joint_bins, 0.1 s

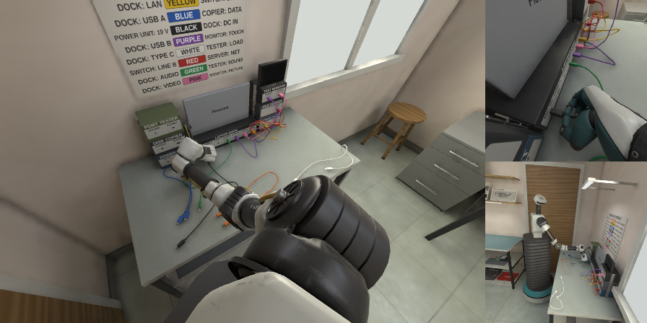R joints 27 16 59 -20 -72 130, 546 -484 824, 57 -5 -82, -44 -86 -25, 0, tips 17 38 105, 19 52 107, 7 45 63, -10 42 56, -22 42 51. Torso joints 396. Base. Head -56 48. Camera 38 -68 1496, 36 -55 -75, -83 -56 1

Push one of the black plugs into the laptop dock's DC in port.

128 127 128 127 127 129 0 128 120 132 127 136 131 128 128 130 128 128 130 128 127 130 128 128 128 128 128 128
